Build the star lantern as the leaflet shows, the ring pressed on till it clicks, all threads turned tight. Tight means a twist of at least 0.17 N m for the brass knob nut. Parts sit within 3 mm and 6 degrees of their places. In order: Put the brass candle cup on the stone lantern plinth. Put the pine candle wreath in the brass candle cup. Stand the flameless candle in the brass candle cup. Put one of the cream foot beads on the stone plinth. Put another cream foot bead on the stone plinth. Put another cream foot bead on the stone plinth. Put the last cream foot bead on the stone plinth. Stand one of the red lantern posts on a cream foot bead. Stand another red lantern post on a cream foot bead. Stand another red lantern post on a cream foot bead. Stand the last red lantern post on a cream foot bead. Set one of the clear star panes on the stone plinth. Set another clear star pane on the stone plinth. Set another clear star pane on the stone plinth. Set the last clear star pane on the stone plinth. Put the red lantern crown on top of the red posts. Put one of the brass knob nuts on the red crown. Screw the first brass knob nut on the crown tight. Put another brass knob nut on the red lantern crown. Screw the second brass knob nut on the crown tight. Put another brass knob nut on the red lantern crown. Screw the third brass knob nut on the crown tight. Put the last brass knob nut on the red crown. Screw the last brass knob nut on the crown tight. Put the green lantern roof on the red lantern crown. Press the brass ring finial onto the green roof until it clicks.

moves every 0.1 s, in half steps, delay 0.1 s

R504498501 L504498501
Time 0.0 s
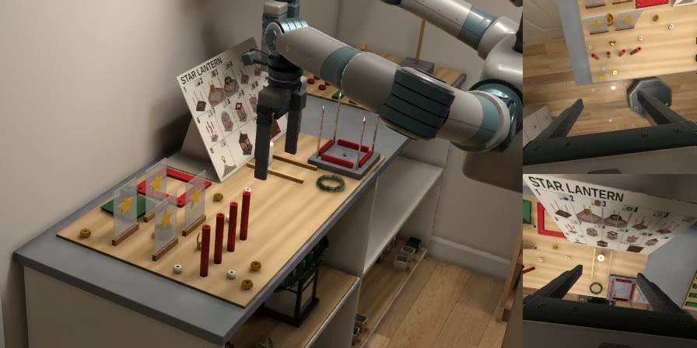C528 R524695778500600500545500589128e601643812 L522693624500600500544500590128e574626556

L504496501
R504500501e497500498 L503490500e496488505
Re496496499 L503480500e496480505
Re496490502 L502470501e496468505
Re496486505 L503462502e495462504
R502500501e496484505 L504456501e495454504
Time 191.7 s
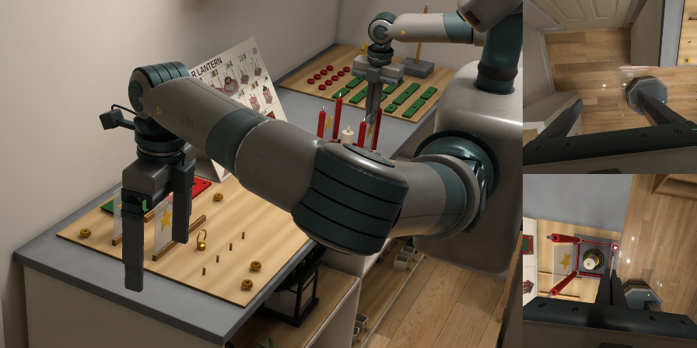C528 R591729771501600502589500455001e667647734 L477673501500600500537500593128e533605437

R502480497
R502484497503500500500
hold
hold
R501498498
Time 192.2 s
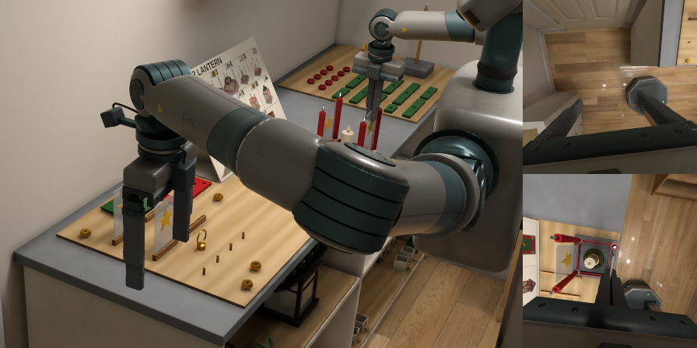C528 R592727770501600503589500455001e667646733 L477673501500600500537500593128e534605437

hold
hold
hold
R503498500499500502500
R504500501498500503500
R505500504496500502500
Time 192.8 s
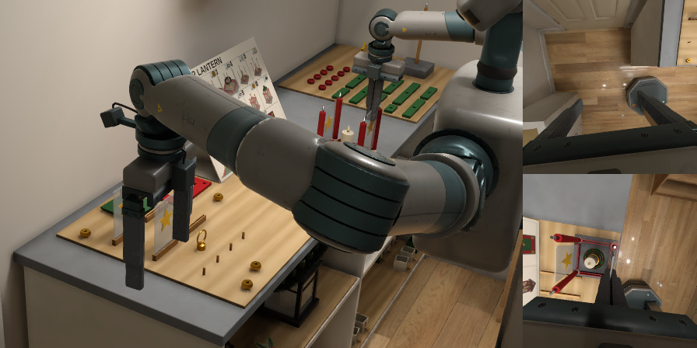C528 R592727771501600502589501455001e667646733 L477673501500600500537500593128e533605437

R508502503496500502500
hold
R504500501
R503502500
R503506500
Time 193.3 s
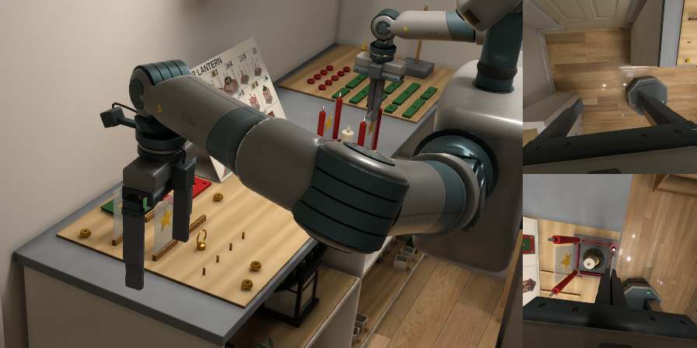C528 R592728771499600500589501455001e668646733 L477673501500600500537500593128e533605437

R503510500
R502512501
R500512500
R501514498
R502520501
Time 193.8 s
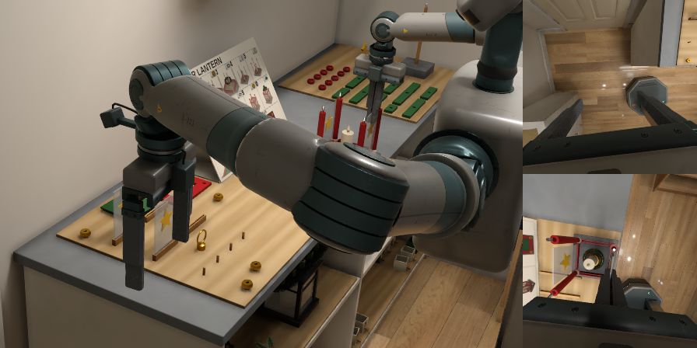C528 R592729771500600501589501455001e667646733 L477673500500600500537500593128e533605437

R502526501
hold
hold
R504524505496500502500
hold
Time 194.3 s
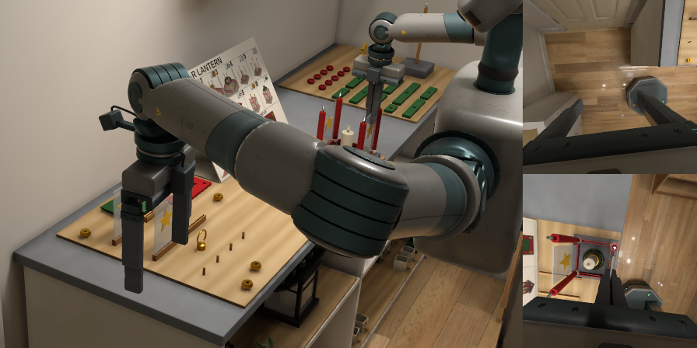C528 R592729771501600503589500455001e666647734 L477673500500600500537500593128e533605437

hold
hold
R503514502
R504502501499500502500
R503490500500500500500
R501482498
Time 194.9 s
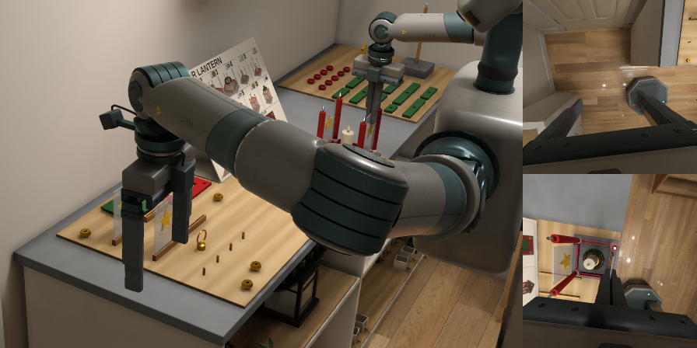C528 R592729771501600502589500455001e667647733 L477673501500600500537500593128e533605437

R502480497
hold
R502490497
R501496498503500500500
hold
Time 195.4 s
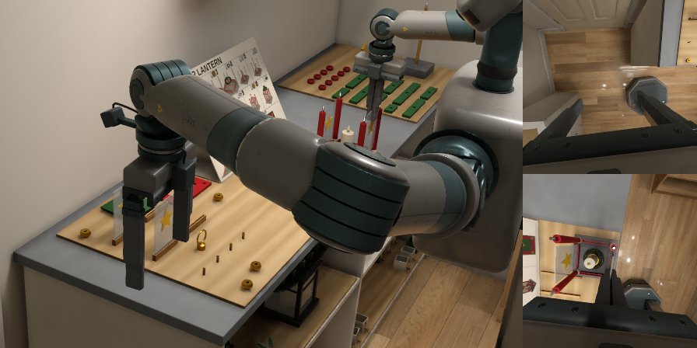C528 R592727771501600502589500455001e667646733 L477673501500600500537500593128e534605437

hold
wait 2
R500498497500500500500
R500498497497500500500
hold
R500500497
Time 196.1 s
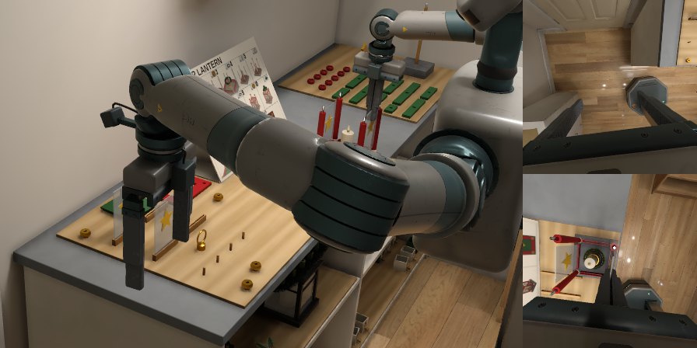C528 R592727771500600501589500455001e667646733 L477673501500600500537500593128e533605437

hold
hold
R502500497
R502504497
R501506498
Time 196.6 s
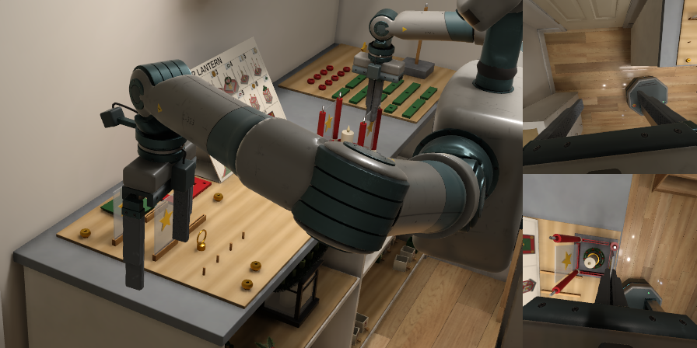C528 R592728770500600501589500455001e667646733 L477673501500600500537500593128e533605437

R501508498
R501508498
R501508498
hold
hold
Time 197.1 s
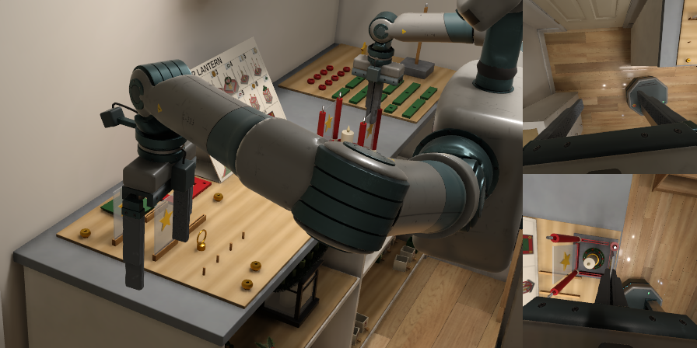C528 R591729770500600501589500455001e667646734 L477673501500600500537500593128e533605437

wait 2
R501494498
R501484498
R496480502
R488482506
R481488508
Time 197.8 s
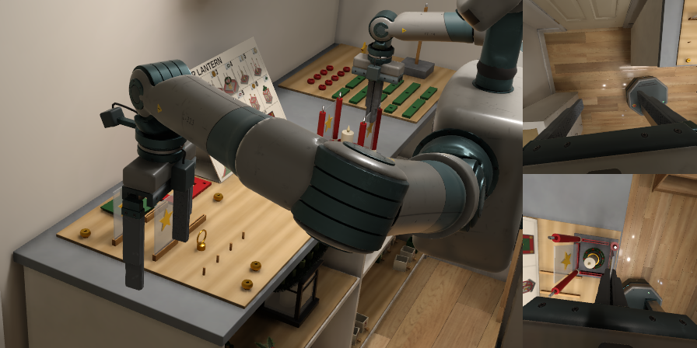C528 R591727771500600501589500455001e666646734 L477673501500600500537500593128e533605437

R478494508
R485496506
hold
hold
hold
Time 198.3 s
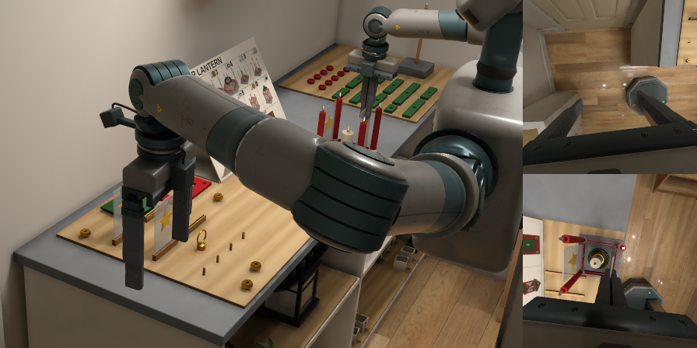C528 R588727772500600501589500455001e663647735 L477673501500600500537500593128e534605437

hold
hold
hold
R508498493499500502500
R516500489495500504500
R523500487494498505500
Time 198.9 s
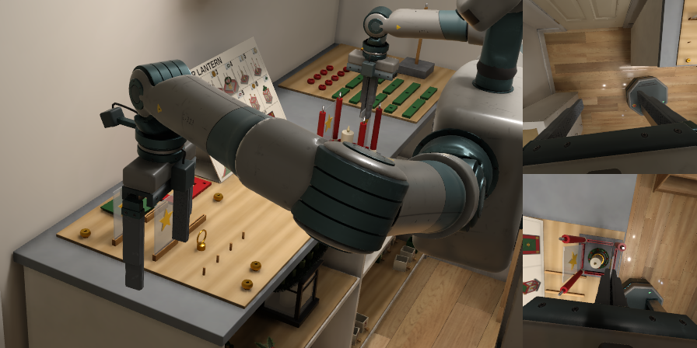C528 R588727772500600500589500455001e664647734 L477673501500600500537500593128e533605437

R524498486492498504500
hold
R511498493
hold
hold
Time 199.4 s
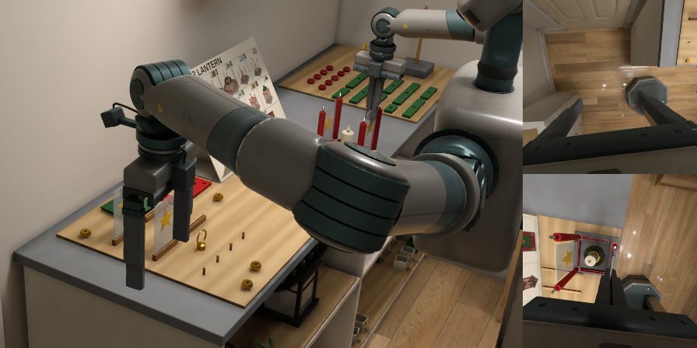C528 R591727770498600496590500455001e667646733 L477673501500600500537500593128e533605437

hold
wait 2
R501500498
R501502498
hold
hold
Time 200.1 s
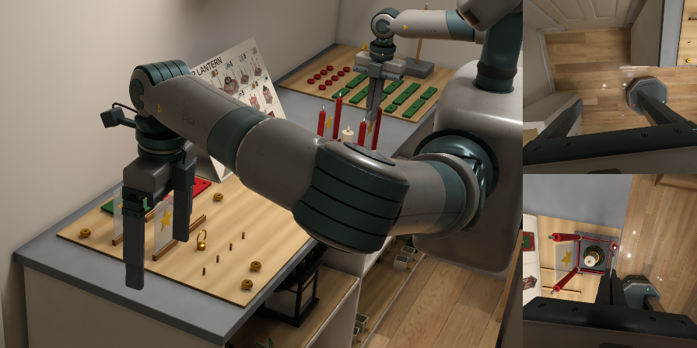C528 R591727770498600496590500455001e667646733 L477673501500600500537500593128e533605437

R501502498
R501504498
R501508498
R501508498
R501508498
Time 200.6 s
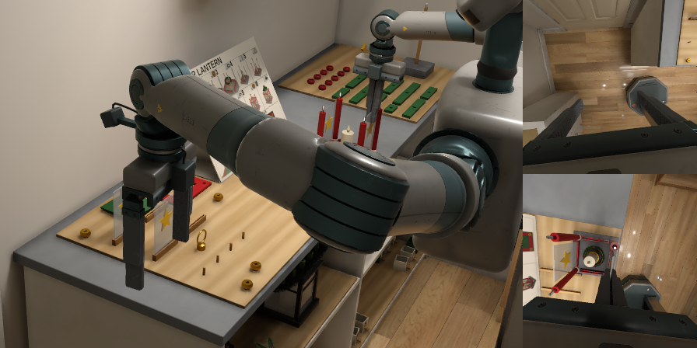C528 R591729770498600496590500455001e667646733 L477673501500600500537500593128e533605437

R501506498
R501504498
hold
hold
hold
R501502498
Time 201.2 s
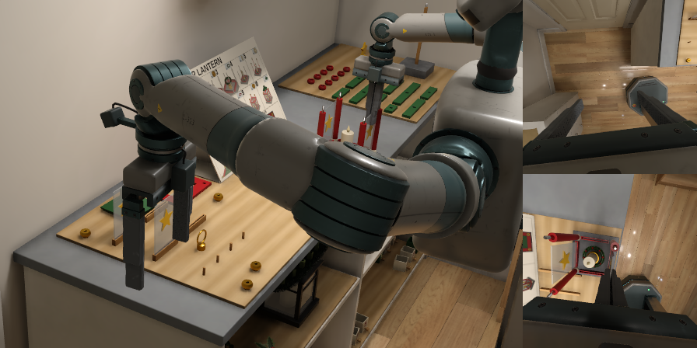C528 R591730770498600496589500455001e667646734 L477673501500600500537500593128e533605437

R501508498
R502512497
R502512497
R502508497
hold
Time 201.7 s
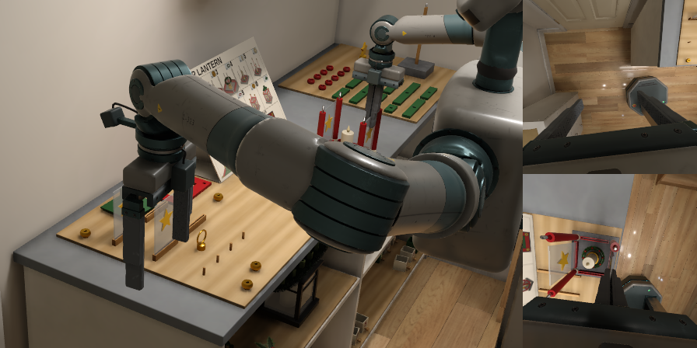C528 R591732770498600497589500455001e666646734 L477673501500600500537500593128e533605437

R501500498
hold
hold
R501498498500502500511
hold
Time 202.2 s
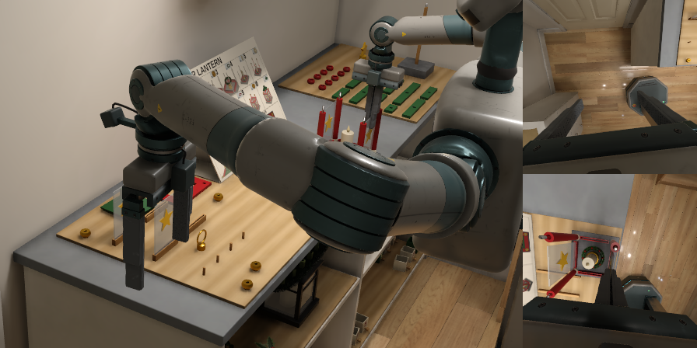C528 R591733770498600496589500455013e666647734 L477673501500600500537500593128e533605437

hold
hold
R501480498
R501450498
R496410492
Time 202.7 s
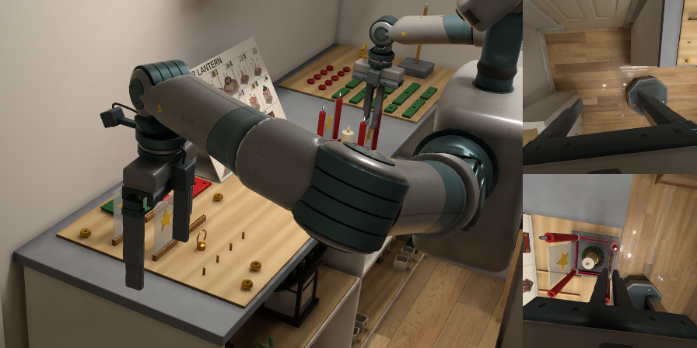C528 R591729770498600496589500455012e667646734 L477673501500600500537500593128e533605437

R485376481
R460376456
R428406426
R401450400501498498512
R384484385
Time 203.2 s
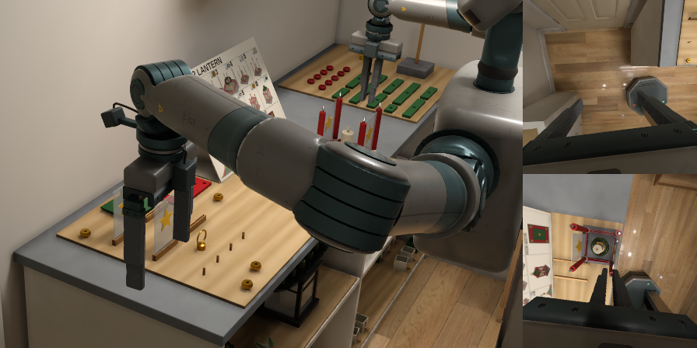C528 R581710760498600497589501455012e663646735 L477673501500600500537500593128e533605437

R380504381
R378510380500500500500e398516527 Le499498502
R381514379
R381512379
R381512379
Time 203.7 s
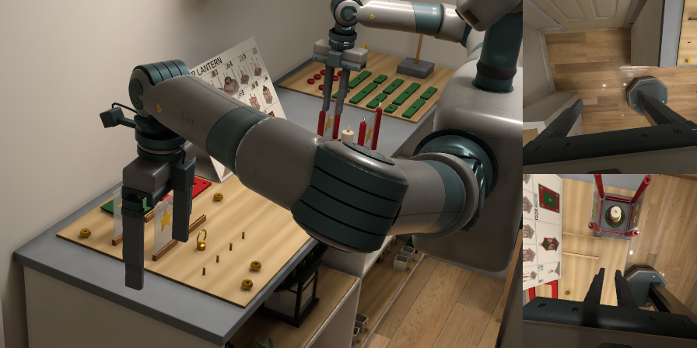C528 R556712736499600498589500455024e642649740 L477673501500600500537500593128e534605437

R379512378500500500500
R379512378e352516501
R379512378
R381512379502500501500
R381512379
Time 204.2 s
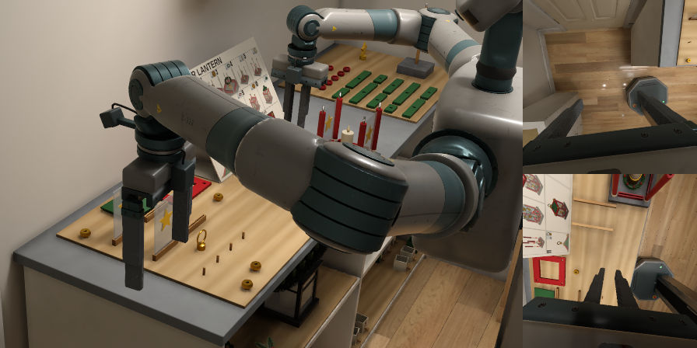C528 R531715711499600498589500455024e611653740 L477673501500600500537500593128e534605437

R381514379
R381514379
R380512381e346514441
R380512381e349510430
R380512381502500501500e353508421
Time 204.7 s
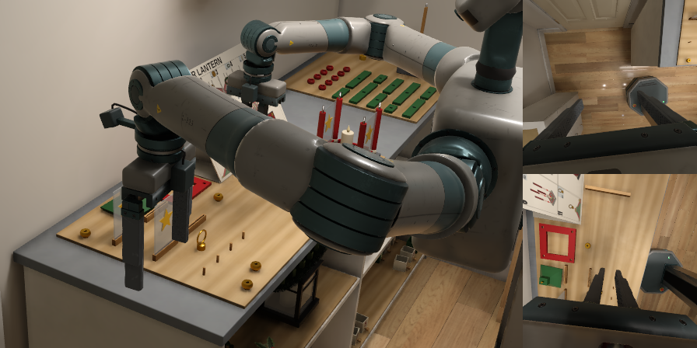C528 R505718687500600499589500455024e579656730 L477673501500600500537500593128e534605437

R381512379e353506409
R383512381
R380512381
R383512383
R388512387
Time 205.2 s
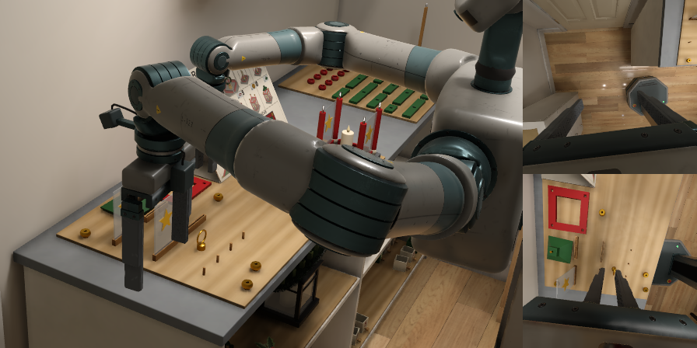C528 R480721662500600500589500455024e550658710 L477673500500600500537500593128e534605437

R404510402502500501500
R425506427
R452504455
R476500479
hold
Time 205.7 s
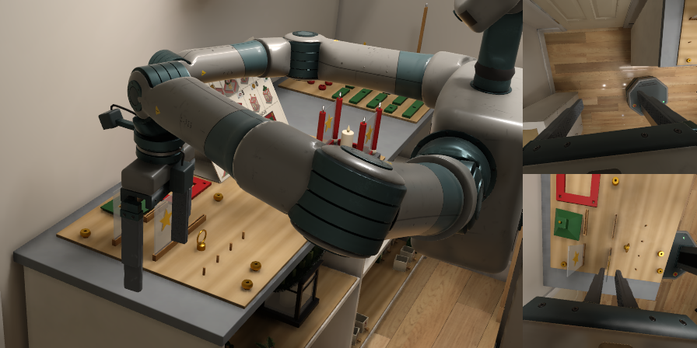C528 R465723647501600501589500455024e537658693 L477673500500600500537500593128e534605437

hold
hold
hold
hold
hold
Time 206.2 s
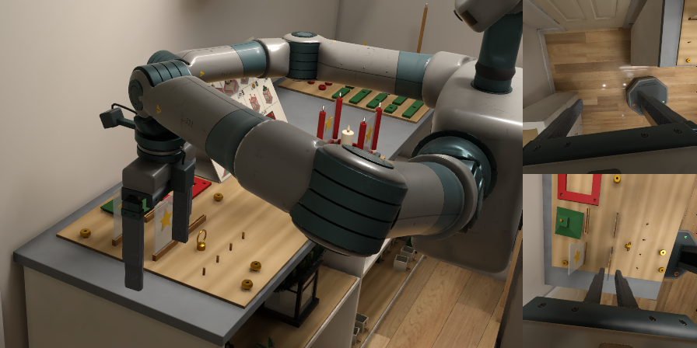C528 R464723647500600500589500455024e536658693 L477673500500600500537500593128e534605437

hold
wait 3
R505498504
hold
hold
R503498502
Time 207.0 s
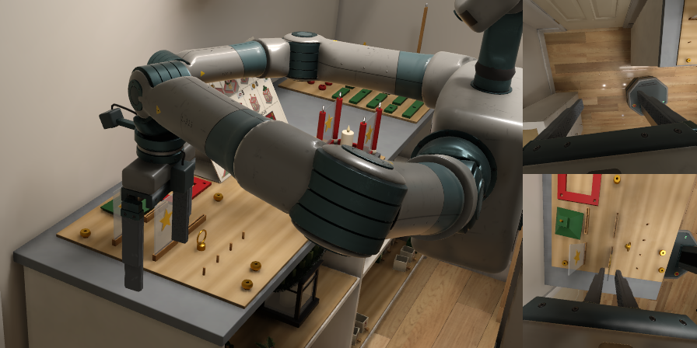C528 R465723647500600500589500455024e537658693 L477673500500600500537500593128e534605437

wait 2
R505516506
R510534510
R511552511498502499500
R508558509
R505556506
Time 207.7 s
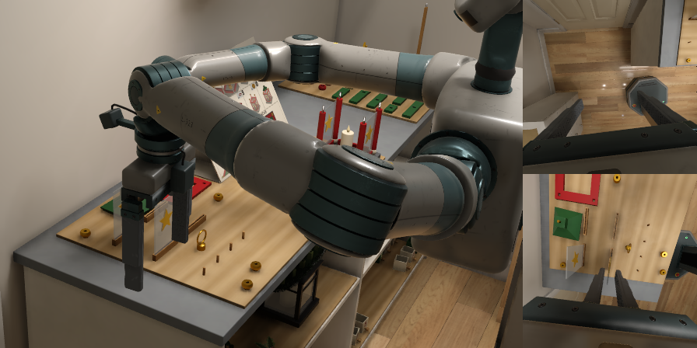C528 R466728648500600500589500454024e538662694 L477673500500600500537500593128e534605437

R503550502
R503538500
R503528500
hold
hold
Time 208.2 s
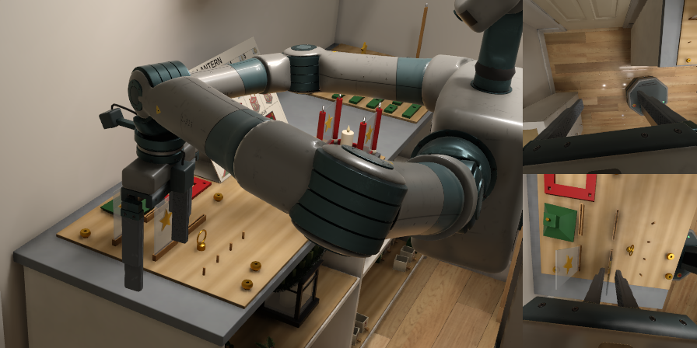C528 R466737649501600500589499454024e538666693 L477673500500600500537500593128e534605437

hold
R503498500499500502475
hold
hold
R503498502
